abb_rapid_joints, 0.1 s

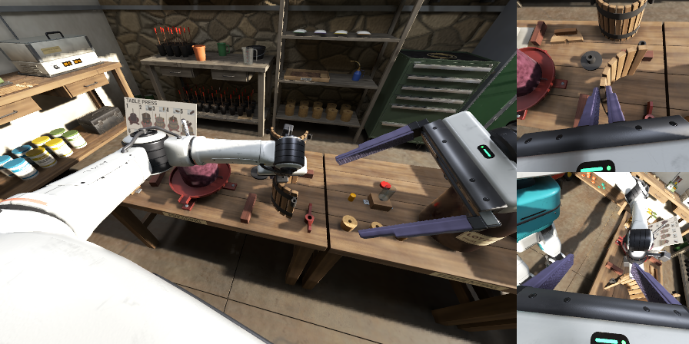R joints 63 39 -40 107 -68 87 -59, 391 -40 383, -18 76 -62, 85 44 29, 128. L joints 72 29 -82 103 -140 97 95, 561 159 186, 51 25 -82, 43 -90 -1, 15. Torso joints 349. Base. Camera 145 34 621, 65 30 -70, 42 -91 0
T_ROB_R: MoveAbsJ [62.8,38.7,-39.5,107.3,-67.6,87.1,-59.3], vmax, fine, tool0;
T_ROB_R: g_MoveTo 128.0;
T_ROB_L: MoveAbsJ [72.1,28.8,-81.9,102.6,-140.3,97.1,94.8], vmax, fine, tool0;
T_ROB_L: g_MoveTo 14.5;
Set_torso [348.9];
Set_base [0.0,0.0,0.0];

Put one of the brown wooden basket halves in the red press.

T_ROB_R: MoveAbsJ [62.8,38.8,-39.5,107.4,-67.6,87.1,-59.3], vmax, fine, tool0;
T_ROB_L: MoveAbsJ [74.7,30.9,-80.4,105.3,-137.9,94.8,88.4], vmax, fine, tool0;
T_ROB_L: g_MoveTo 0.0;
